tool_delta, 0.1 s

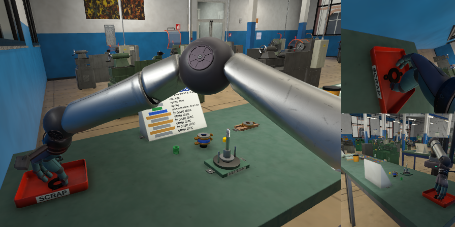R -351 373 531, 7 97 22, -93 -2 37, 56, tips 15 11 124, 24 82 125, 6 82 126, -10 40 66, -21 39 59. Base. Camera 395, -1 32 95, 100 3 0

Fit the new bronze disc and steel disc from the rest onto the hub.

R497500492500500500501t500499500i500500500m500500500l500500499 B500500500
